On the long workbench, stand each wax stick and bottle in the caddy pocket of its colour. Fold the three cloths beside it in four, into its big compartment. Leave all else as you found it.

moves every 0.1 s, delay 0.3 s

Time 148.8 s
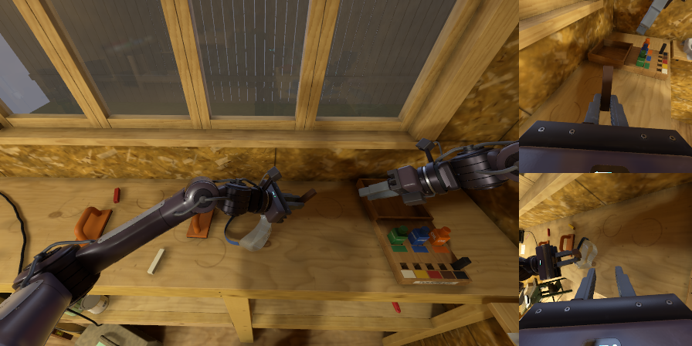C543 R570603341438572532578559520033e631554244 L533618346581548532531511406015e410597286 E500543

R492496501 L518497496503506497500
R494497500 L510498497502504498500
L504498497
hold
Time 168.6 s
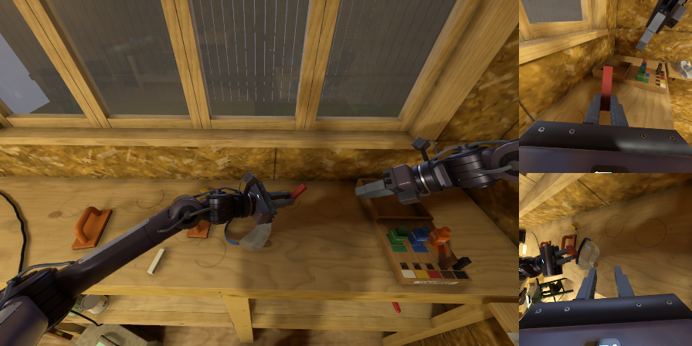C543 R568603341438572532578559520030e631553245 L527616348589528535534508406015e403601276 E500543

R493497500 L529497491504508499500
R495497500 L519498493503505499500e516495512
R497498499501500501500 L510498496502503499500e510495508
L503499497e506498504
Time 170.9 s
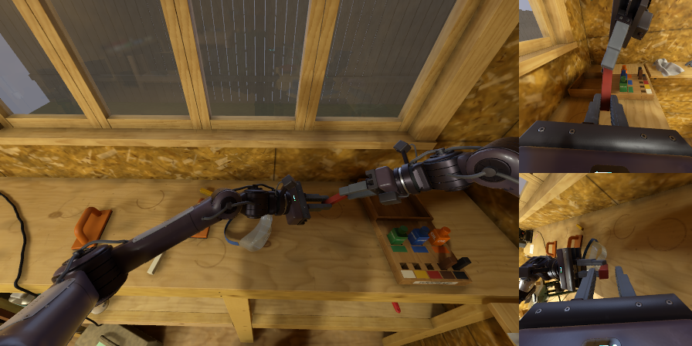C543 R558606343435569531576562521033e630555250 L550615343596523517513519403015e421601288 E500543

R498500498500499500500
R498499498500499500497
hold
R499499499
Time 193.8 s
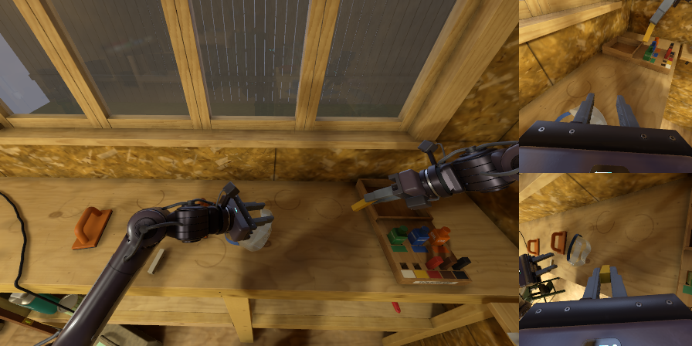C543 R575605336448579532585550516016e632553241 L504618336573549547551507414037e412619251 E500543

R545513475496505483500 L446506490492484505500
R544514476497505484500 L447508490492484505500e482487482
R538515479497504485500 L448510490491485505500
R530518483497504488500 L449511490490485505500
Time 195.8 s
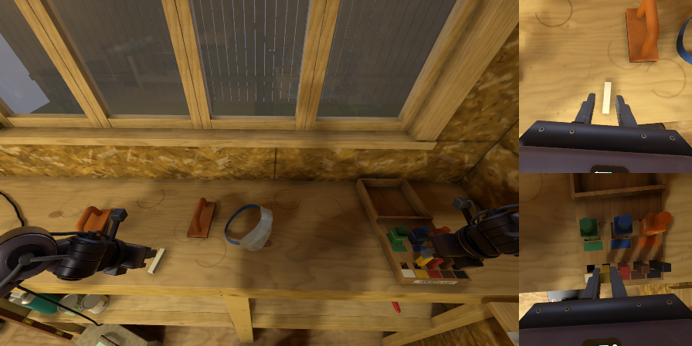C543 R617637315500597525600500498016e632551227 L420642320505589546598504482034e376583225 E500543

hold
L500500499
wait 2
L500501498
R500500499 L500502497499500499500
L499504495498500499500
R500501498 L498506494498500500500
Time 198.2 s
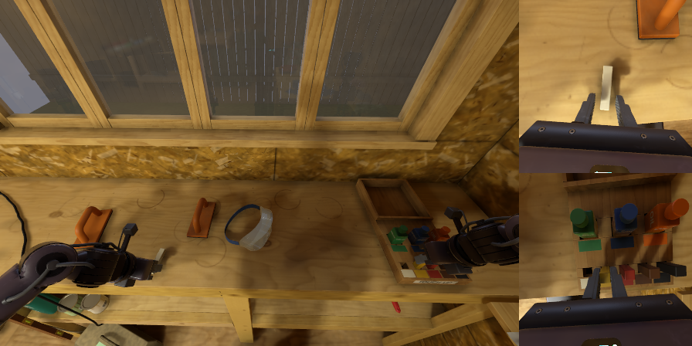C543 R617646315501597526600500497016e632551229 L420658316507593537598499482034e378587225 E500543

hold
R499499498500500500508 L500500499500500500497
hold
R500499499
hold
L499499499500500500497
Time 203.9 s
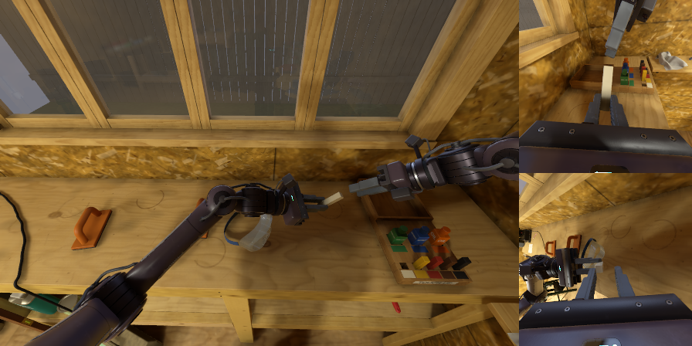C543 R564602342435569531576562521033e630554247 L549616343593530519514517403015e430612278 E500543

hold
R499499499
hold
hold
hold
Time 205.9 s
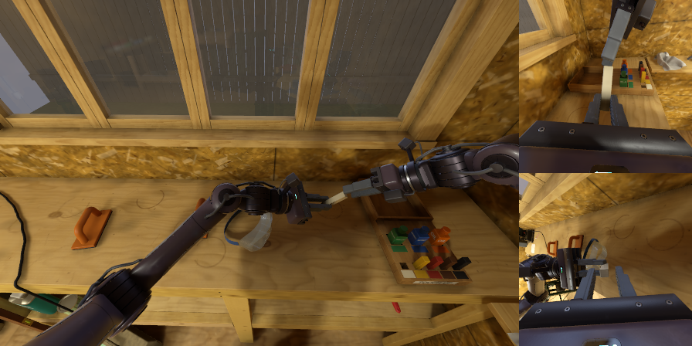C543 R560604343434568531575563522034e630555248 L550616343594530518513518403015e432612280 E500543

R493505499
R495503499
hold
hold
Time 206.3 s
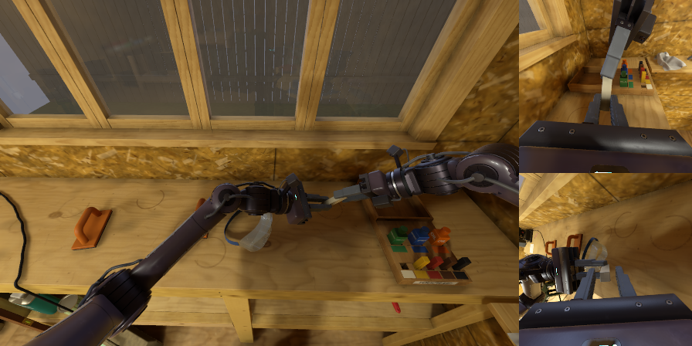C543 R556609343434568531575563522034e630555250 L550616343594530518513518403015e432612280 E500543

R499499498500500500497
hold
hold
R498499499500500500497
hold
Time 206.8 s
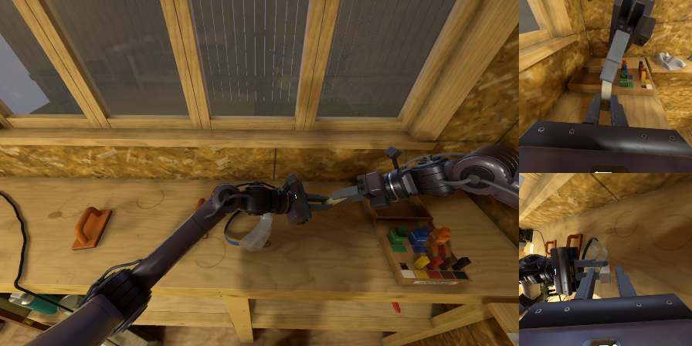C543 R555610343434568531575563522034e630556251 L550616343594530518513518403015e432612280 E500543

R499499499500500500497
hold
R499499498500500500497
hold
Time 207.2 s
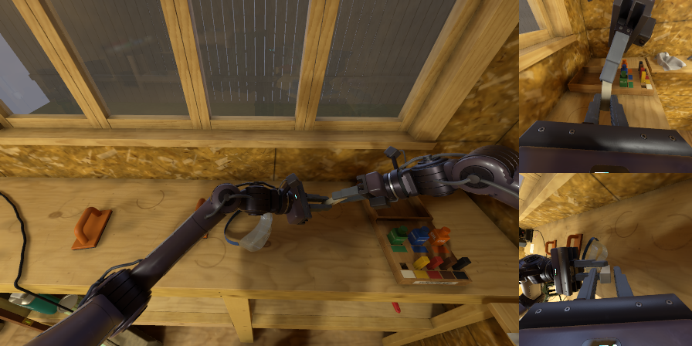C543 R555610343434568531575563521025e630556251 L550616343594530518513518403015e432612280 E500543

R499499499501500500497
hold
R498499498500500500497
R498499498
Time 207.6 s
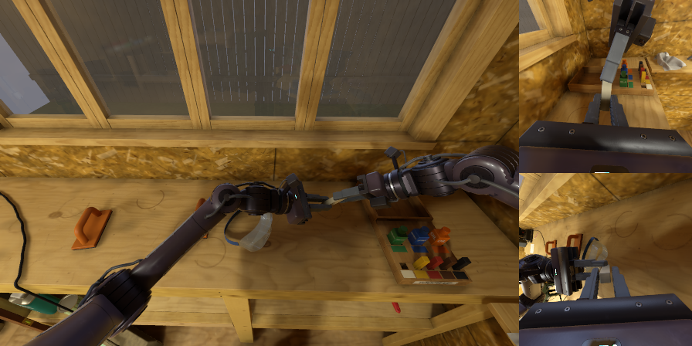C543 R555610343434568531575563522019e630556251 L550616343594530518513518403015e432612280 E500543

R498499499500500500497
hold
hold
R499499498
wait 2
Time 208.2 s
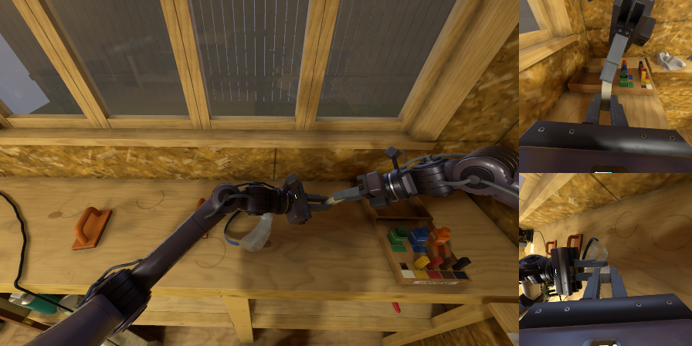C543 R555610343434568531575563522016e630556251 L550616343594530518513519403015e432612280 E500543

L499500499500500499522
hold
hold
hold
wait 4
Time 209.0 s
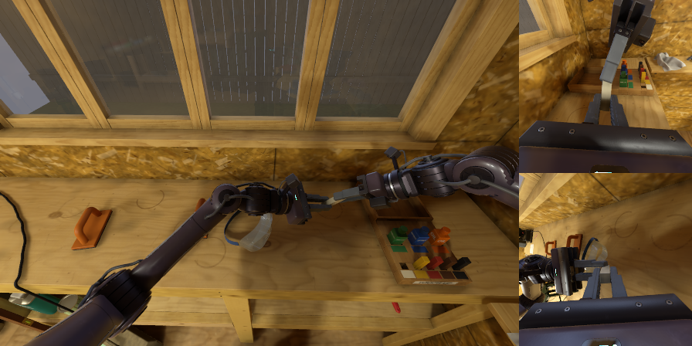C543 R555610343434568531575563521016e630556251 L550616343594529518513518403015e432612280 E500543

hold
hold
hold
hold
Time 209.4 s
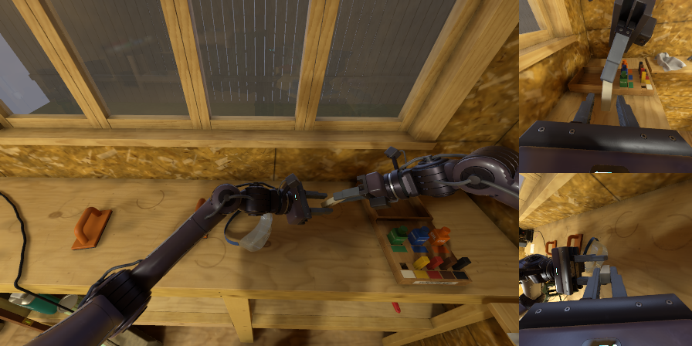C543 R555610343433568531575563522016e630556251 L550616343594529518513518403037e432612280 E500543

hold
R501497498 L498498498
R505494498500500499500
R511489496 L496499498
R516486494500501498500 L495499498
R523489490499502494500 L495498498
R528493486498502491500 L494498498
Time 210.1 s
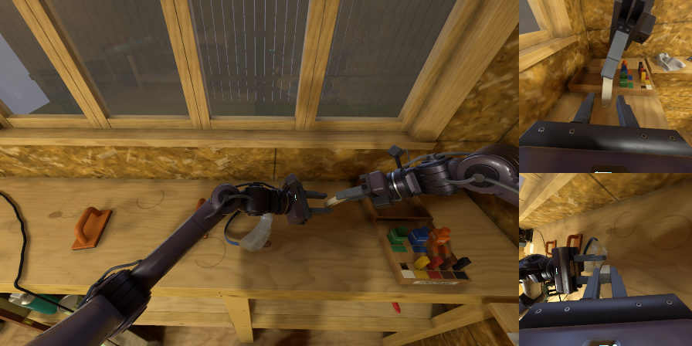C543 R557608343434568531575563522016e630555250 L550616343594529518513518403037e432612280 E500543

R532500483497503488500 L491498497
R534506480497505485500 L490498497
R535509477497505484500 L487498497
R536511475497505483500 L484498495
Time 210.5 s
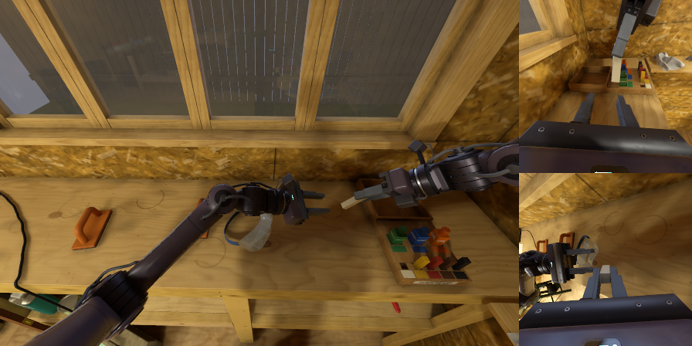C543 R568605338442575531582555518016e631554245 L548616343594529518513518403037e430612279 E500543

R537512475496505483500 L479498493
R537512476496505483500 L475498492
R536513477496505483500 L473499492
R533514477497504484500 L472500492
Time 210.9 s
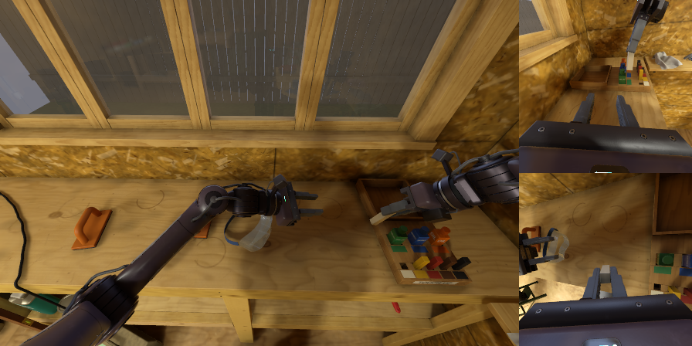C543 R585609328465588531594534509016e631552237 L542615341594529518513518403037e426612277 E500543

R528517480498504486500 L473500491
R523522484498503489500e501503495 L475499491500500500503
R515528490498502493500 L478499493
R509532494499502496500 L481500494
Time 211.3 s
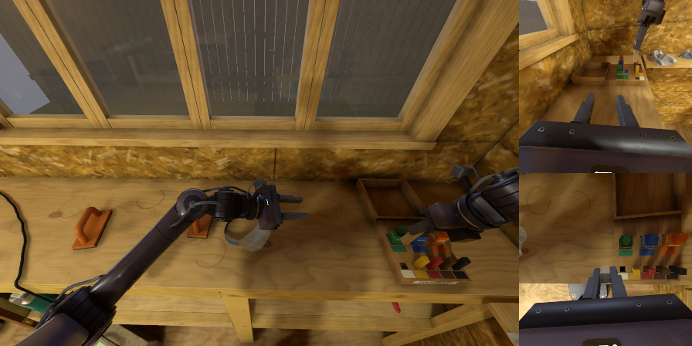C543 R601616319490595528599510501016e632551230 L530615338594529518513518403037e417613272 E500543

R504533496 L485500495
R500529498500500499500 L488499496
R499520498 L491499496
R499511499 L494499497
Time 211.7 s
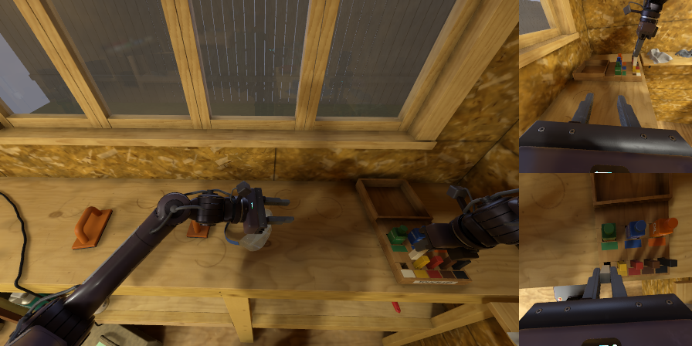C543 R608629315500597526600501498016e631552228 L521615336594529518513518403040e410612268 E500543

R499504499
hold
L499500499
hold
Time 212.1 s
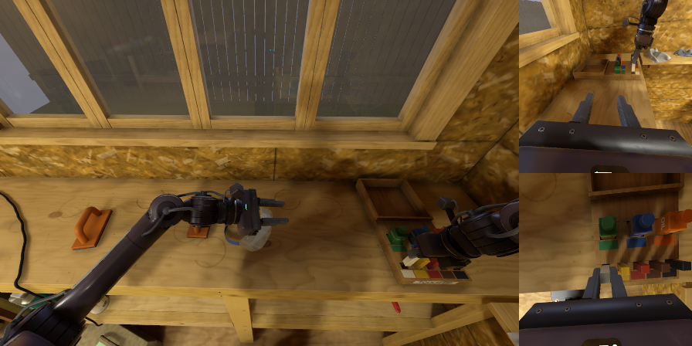C543 R608637315501597526600500498016e632552229 L518615335594529518513518403040e407611265 E500543

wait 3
R498500499
hold
R499501499
R499501499
R499502498
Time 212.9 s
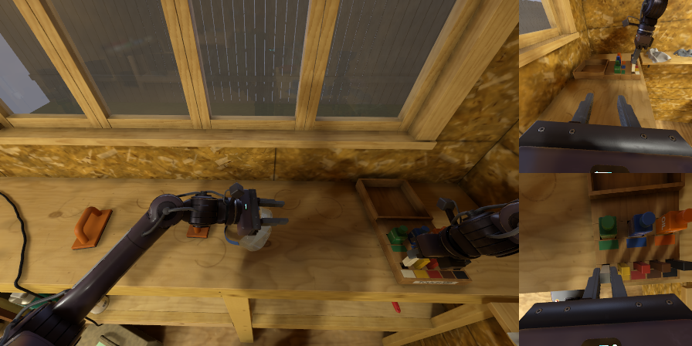C543 R608637315500597526600500498016e632552229 L518615335594529518513518403040e407611265 E500543

R499504498
R499505499
R499506499
R499508499
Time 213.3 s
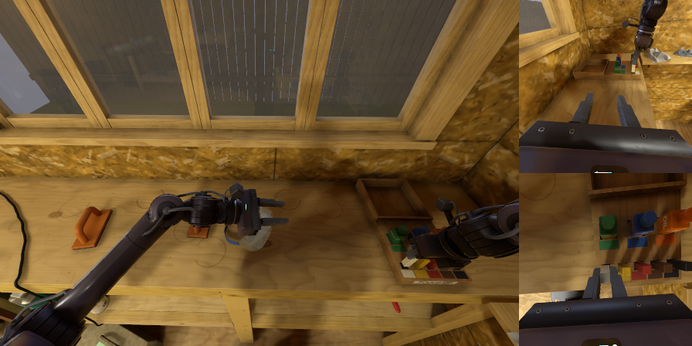C543 R607638315500597526600500498016e632552230 L518615335594529518513518403040e407611265 E500543

R499508499
R499507499
R499506499
R499505498
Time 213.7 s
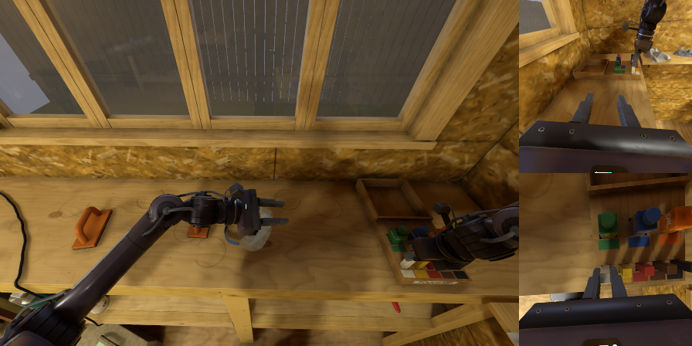C543 R608642315501597526600500498016e632552230 L518615335594529518513518403040e407611265 E500543

R499503499
R499502499
hold
hold
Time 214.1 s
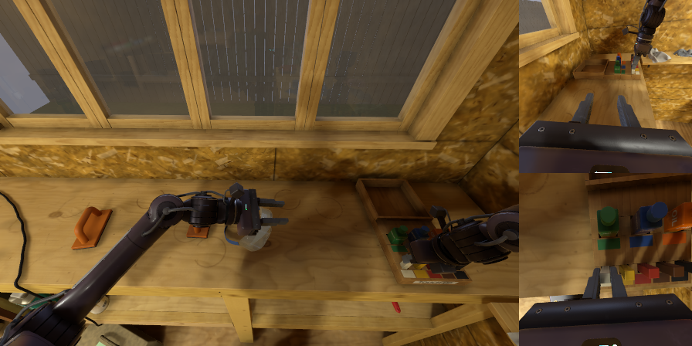C543 R608645315500597526600500498016e632552231 L518615335594529518513518403040e407611265 E500543

hold
E493500
E473501
E442502
E409504
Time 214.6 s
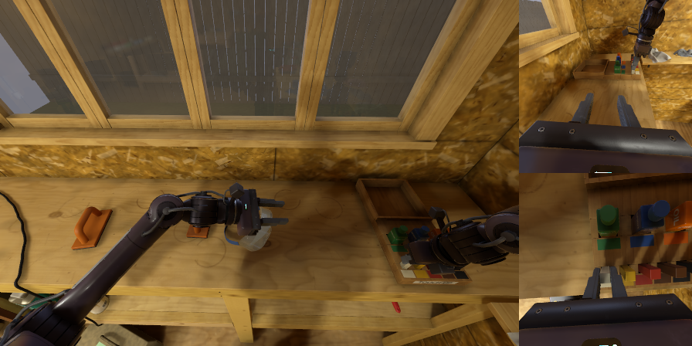C543 R608646315500597526600500498016e632552232 L518615335594529518513518403040e407611265 E500543

E382505
E364506
E358506
R500499498501500500500 E363506
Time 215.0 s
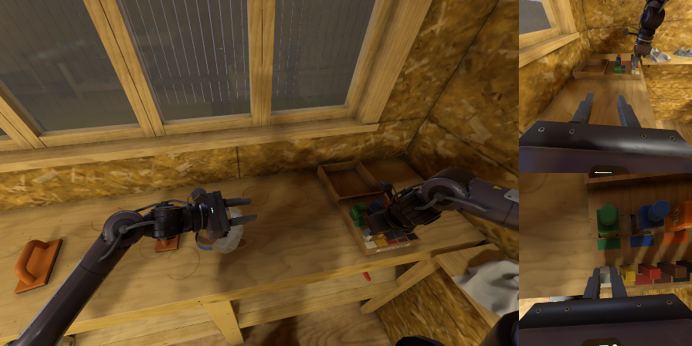C544 R581645341494597525597500525016e627552267 L490615336586529543539518410040e401611239 E484544

E380505
E408504
E442502
hold
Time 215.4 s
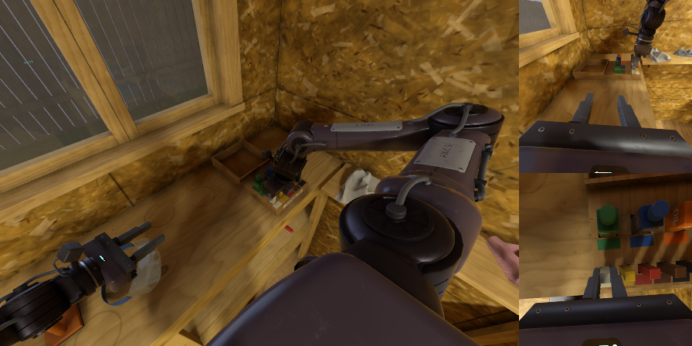C545 R504645367480597517565500576016e584551333 L432614311546529584584518448040e415610181 E449545

hold
hold
R500499498
hold
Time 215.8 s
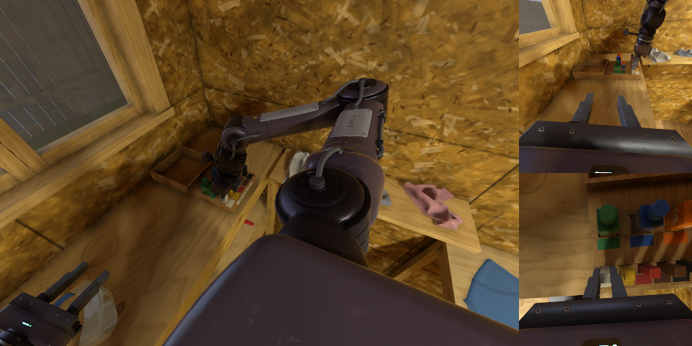C546 R469645363476596512543500590016e555551350 L414614290523529593594518471040e431610160 E434546

hold
R501499499500500500508
hold
hold
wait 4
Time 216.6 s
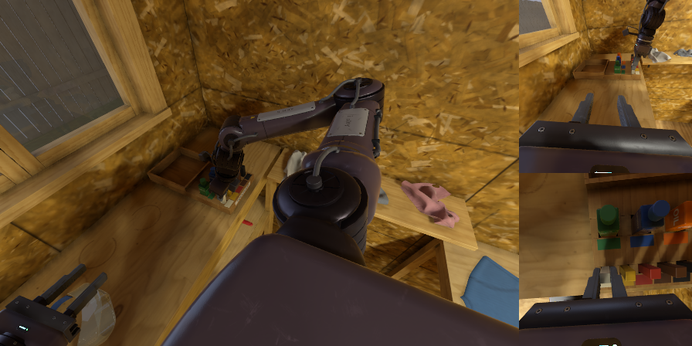C546 R468645363476597511543500590016e554551351 L413614290522529593594518472040e431610160 E434546

hold
L501499498500500500503
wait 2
R500498498 L500499497500499500500
R500497498 L499499495499498499505
R501494498 L498500490498495498500
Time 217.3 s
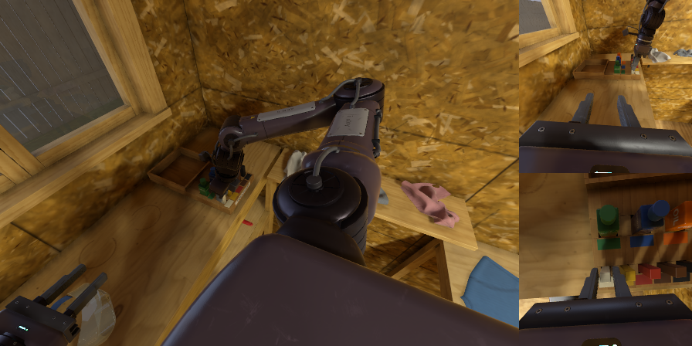C546 R468645363476597511543500590024e554551351 L413614290522529593594518472040e431610160 E434546

R501491499 L497500486496492498500
R501489498 L496500482495489497500
R501486498 L494500478494487496500
R500483498 L493500475493485495500
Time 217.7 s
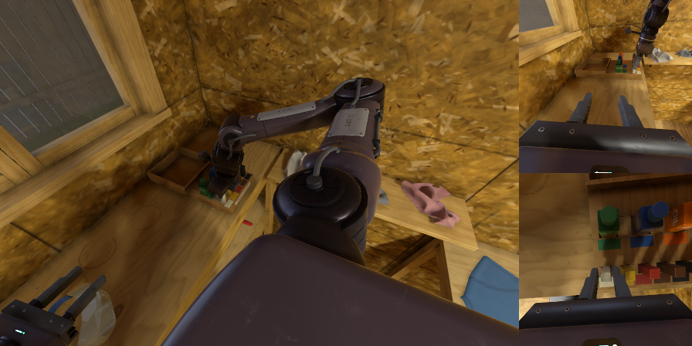C546 R468644363476597511543500590024e555551351 L413614288519531593596516475045e432610158 E434546

R499481498 L492500474493484494504
R499479497 L492500474493484495500
R498477495501500501500 L492501474493485495505
R494478489501499502500 L493501473493485495500
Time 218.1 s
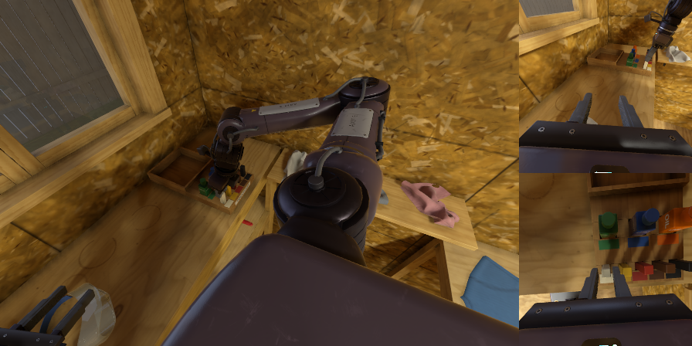C546 R468638363476596511543500590024e555551350 L410614279502539592599509494045e437609149 E434546

R489479484501498503500 L493500472492484495507
R482482476502496505500 L493500472492484495500
R477485468503495507507 L493501473493484495500
R474488464503495509500 L493501473493484495500
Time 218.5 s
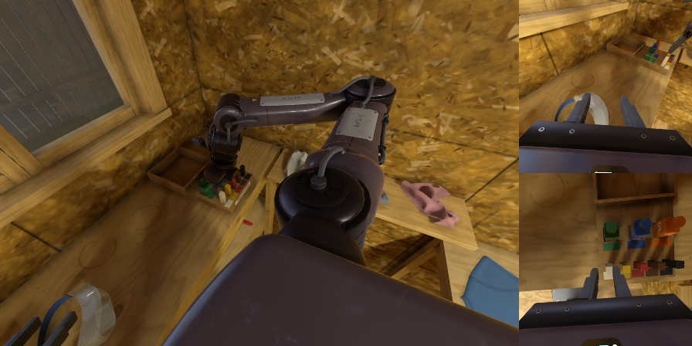C546 R466629361475596512542500591024e556550350 L406615268484549586598501517050e440606141 E434546

R474490462503495509513 L494501472492485494500
R476492464503495508500 L494501472492485494500
R477493468502495507518 L494501472493484495504
R480494472502496507500 L495501472493484495500e481485504
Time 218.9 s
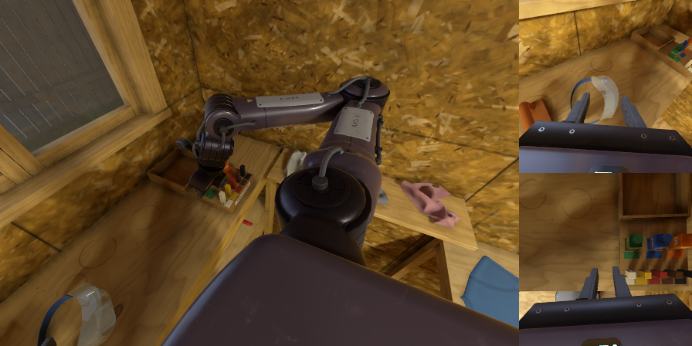C546 R456622349464592514536500593024e554551351 L403615256469560573591497541052e439602137 E434546

R483494474502496506506 L495501473492485494505e472477505
R487495479501497505500 L495500475493486495500e471471504
R489496484501498504500 L497500478494488496500e473463500
R492496487501498503506 L498500480494489496500e473454497
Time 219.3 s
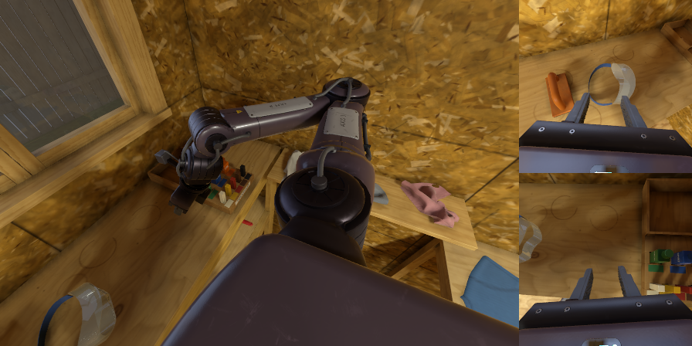C545 R446619335453587514530500596043e546553355 L400615244458571557578496562056e433596136 E434546

R493496488501498503500 L497500481495489496500e477452498
R494497489501499503506e489500503 L498500483496491497503e485460499
R497498492 L499499488497494498500e491473501
R498498496500499501500 L500499493498496499500e493485502
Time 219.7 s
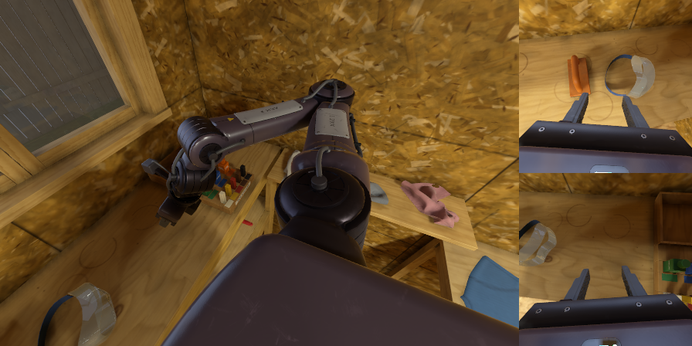C545 R441617327447584514526500597055e540554357 L398616234453579541565499576057e421579136 E434546

R500500498500499500500 Le496493501
L501499499
hold
hold
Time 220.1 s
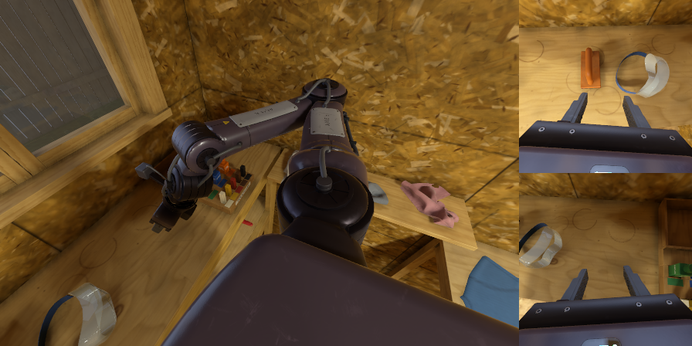C545 R438617324445582514524500597061e537554358 L397616229452582532556500583060e416566136 E434546

hold
hold
L501500501
hold
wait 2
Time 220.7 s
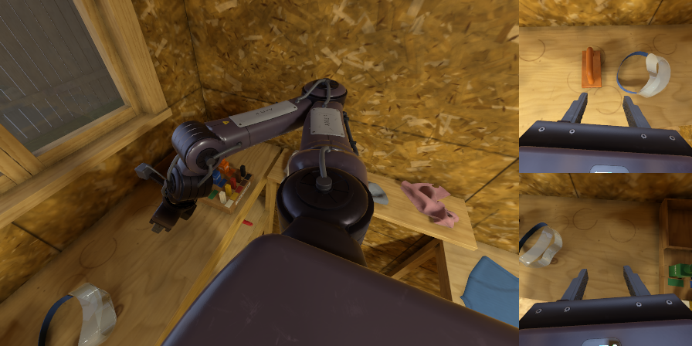C545 R438617324445582514524500597061e537554358 L397616229452582532556500583060e416566136 E434546

L502499499 B500500498
B500500493
B500500486
B500500479
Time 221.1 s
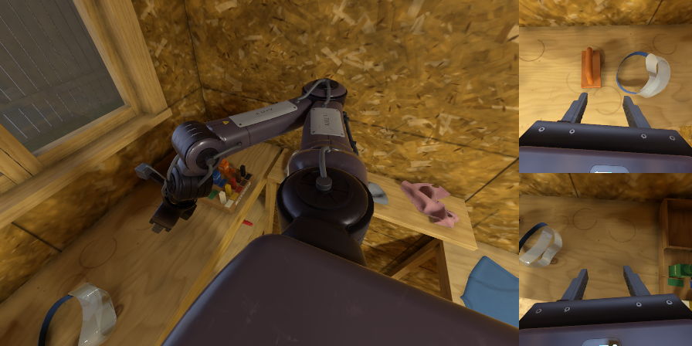C545 R438617324445582514524500597061e537554358 L397616229452582532556500583060e416566136 E434546

B500500473
B500500467
B500500462
B500500456
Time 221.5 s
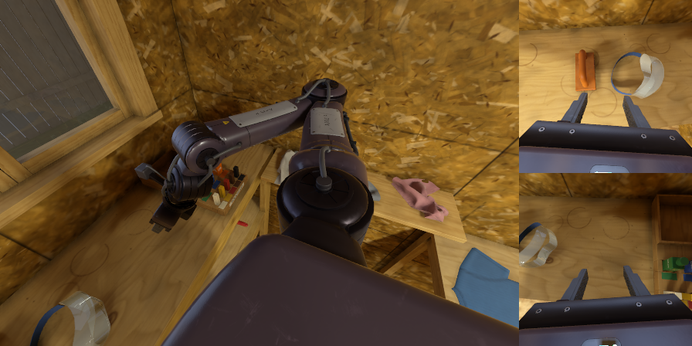C545 R438617324445582514524500597061e536554358 L397616229452582532556500583060e417566135 E434546

B500500450
B500500445
B500500441
B500500437
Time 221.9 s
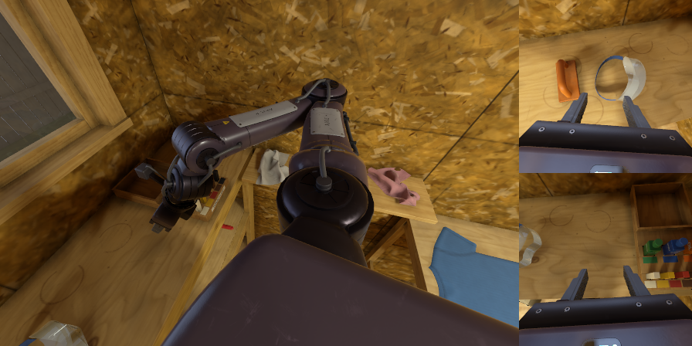C545 R438617324445582514524500597061e534554358 L397616229452582532556500583060e418566134 E434546

B500500433
B500500429
B500500425
B500500423
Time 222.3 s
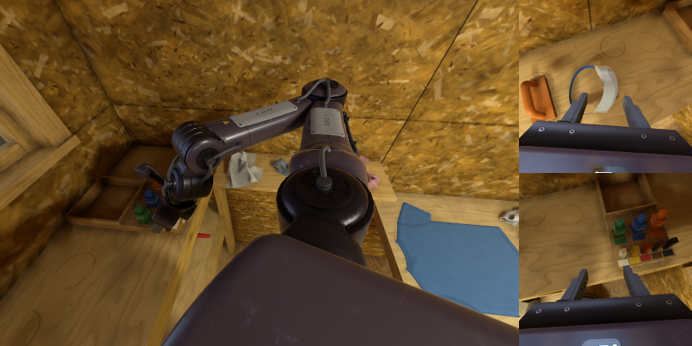C545 R438617324445582514524500597061e534554358 L397616229452582532556500583060e418566134 E434546

B500500421
B500500419
B500500418
B500500418
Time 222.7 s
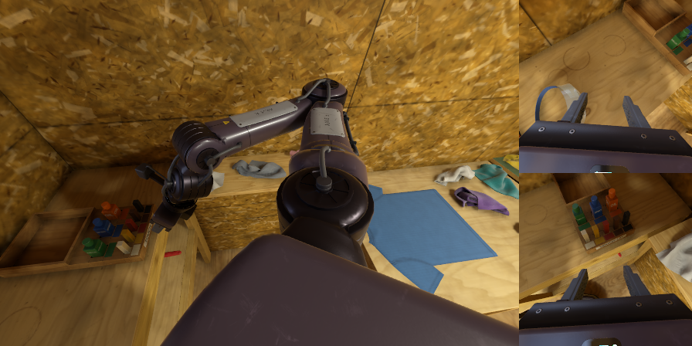C545 R438617324445582514524500597061e533554358 L397616229452582532556500583060e419566133 E434546

B500500418
B500500418
B500500419
B500500420
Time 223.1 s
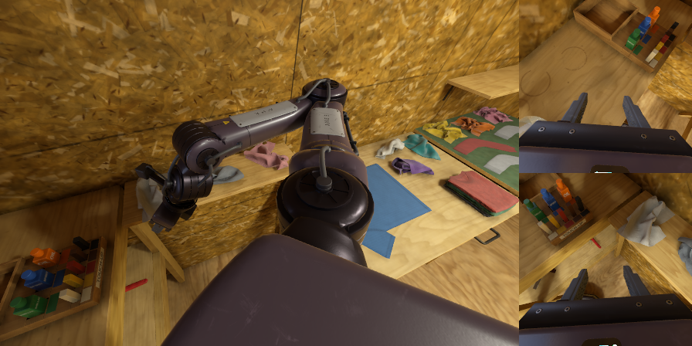C546 R438617324445582514524500597061e533554358 L397616229452582532556500583060e419566133 E434546

B500500422
B500500425
B500500428
B500500431
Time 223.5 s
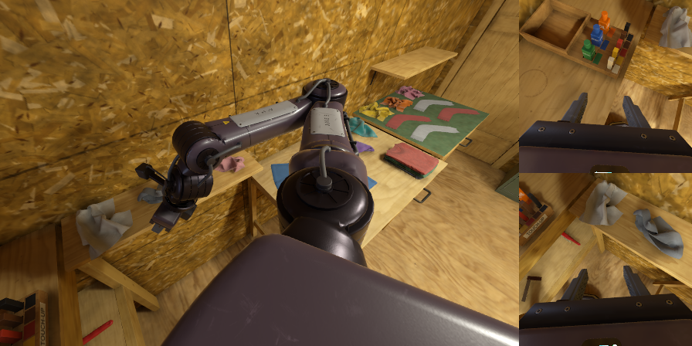C546 R438617324445582514524500597061e533554358 L397616229452582532556500583060e419566133 E434546

B500500435
B500500439
B500500444
B500500449
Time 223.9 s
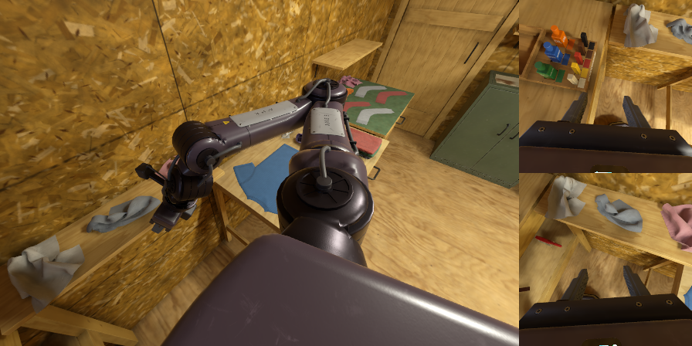C546 R438617324445582514524500597061e534554358 L397616229452582532556501583060e418566134 E434546

B500500454
B500500460
B500500465
B500500471
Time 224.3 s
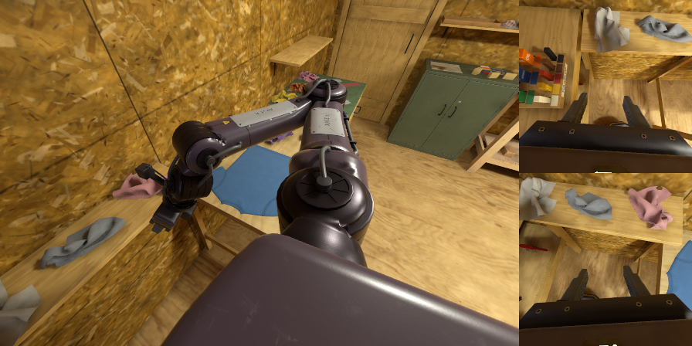C546 R438617324445582514524500597061e535554358 L397616229452582532556501583060e417566134 E434546

B500500478
B500500484
B500500490
hold
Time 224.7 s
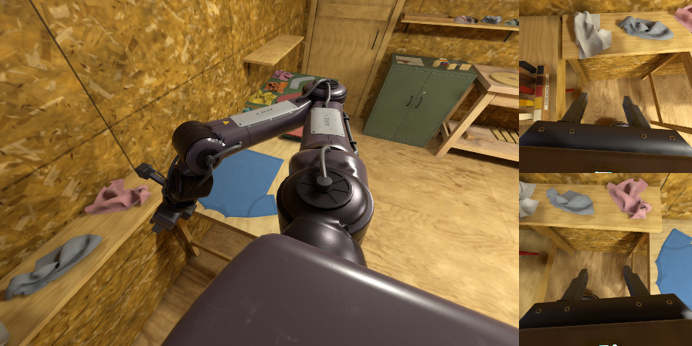C546 R438617324445582514524500597061e536554358 L397616229452582532556501583060e417566135 E434546

B506498500
B516497501
B526495500
L496502503500500499500 B534493500
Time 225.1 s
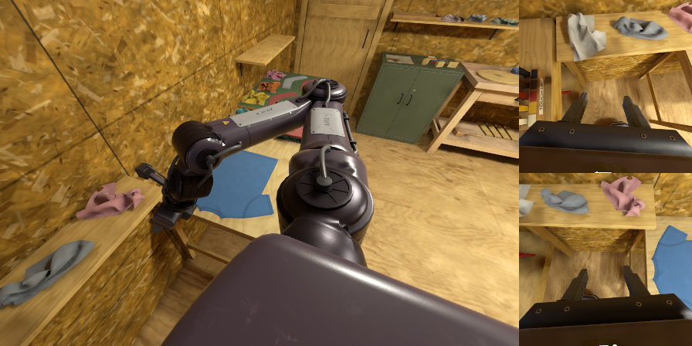C545 R438617324445582514524500597061e537554357 L397616229452582532556501583060e416566136 E434546

R497502503 B541492500
B545491500
B545491500
L503498498 B544491500
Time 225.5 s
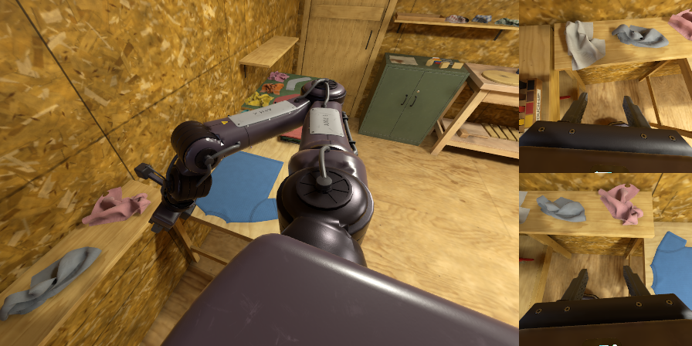C545 R437617324445582514524500597061e537554357 L396616230452582532556500583060e417566136 E434546

B540492500
B534493500
B527495500
B518496500
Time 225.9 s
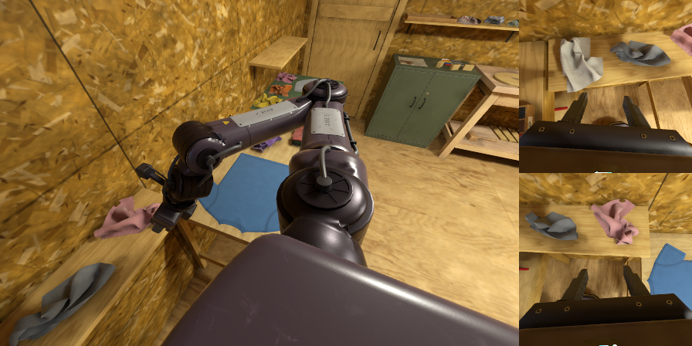C546 R439617324445582514524500597061e540554356 L397616229453582532556500583060e419566134 E434546

B508498500
hold
hold
hold
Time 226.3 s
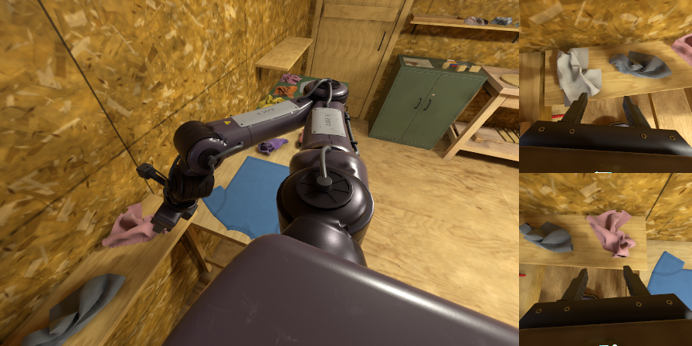C546 R439617323445582514524500597061e539554356 L398616229453582532556500583060e418566135 E434546

hold
hold
hold
hold
